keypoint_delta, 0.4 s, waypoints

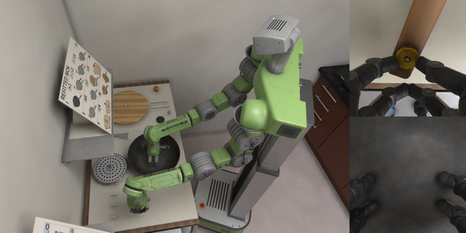R -90 1297 729, -1 100 0, -4 0 -100, 69, tips 19 -43 147, 18 42 146, -18 43 146, -18 -44 147. L -144 1227 408, 1 100 -1, 99 0 16, 15, tips 18 14 146, 18 -17 145, -18 -3 146, -18 6 145. Base. Camera 1327, 2 78 63, 100 -2 0

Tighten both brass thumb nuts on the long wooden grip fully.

R502513502502500495504499504t499501500i500498502m500501500r500507501 L496501502485500497513500507t500476488i500534481m500535475r500467477 B500499499
